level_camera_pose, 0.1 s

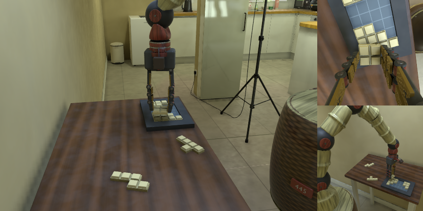R 3 340 821, 1 100 -1, 99 -1 -10, 46. Camera 414, 0 39 92, 100 1 0
R501585455501600499599499490046

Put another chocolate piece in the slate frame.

R499587469500600499600500505038
